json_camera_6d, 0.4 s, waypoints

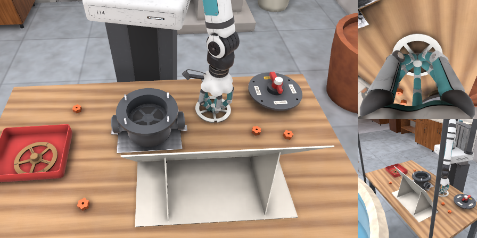R 118 -45 964, -1 65 76, 91 -31 27, 16, tips 0 -16 146, 16 -5 146, 9 13 146, -9 13 146, -15 -5 146. Camera 724, 1 -65 -76
{"arm": {"position": [0.118, -0.045, 0.964], "rotation": [-0.407, -0.697, 0.591, 0.913, -0.305, 0.269], "gripper": 0.016, "thumb": [0.000, -0.016, 0.146], "index": [0.016, -0.005, 0.146], "middle": [0.009, 0.013, 0.146], "ring": [-0.009, 0.013, 0.146], "little": [-0.015, -0.005, 0.146]}}

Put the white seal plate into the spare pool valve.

{"arm": {"position": [0.116, -0.056, 0.951], "rotation": [-0.407, -0.697, 0.590, 0.913, -0.306, 0.269], "gripper": 0.001, "thumb": [0.000, 0.000, 0.137], "index": [-0.005, 0.002, 0.132], "middle": [-0.003, -0.005, 0.132], "ring": [0.004, -0.005, 0.132], "little": [0.006, 0.002, 0.132]}}
